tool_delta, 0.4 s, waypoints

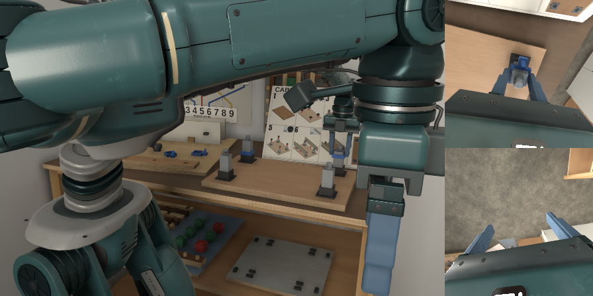R 145 189 321, 0 100 0, 36 0 93, 110. L 380 368 1189, 0 100 0, 90 0 -43, 39. Base. Camera 462, 0 29 96, 100 0 0

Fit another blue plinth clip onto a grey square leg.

R500500500 L500500533500500500491 B500500500
